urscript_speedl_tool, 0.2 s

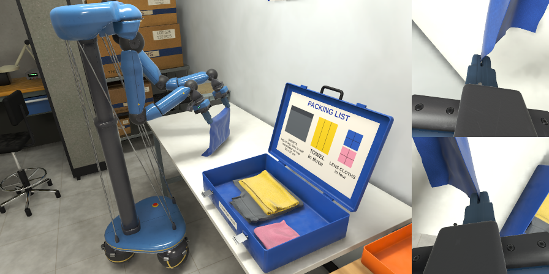R -21 617 1491, 40 92 -6, 82 -38 -43, 2. L 96 619 1732, 40 92 -5, -82 38 43, 2. Base. Camera 850, -3 43 90, 100 7 0

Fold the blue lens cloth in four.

speedl(in_tool([-0.012, 0.033, 0.097, 0.04, 0.00, 0.00]), a=5) # right
rq_move(255) # right
speedl(in_tool([0.013, -0.030, 0.095, -0.04, 0.04, -0.01]), a=5) # left
rq_move(246) # left
set_base([0.000, 0.000, 0.00])
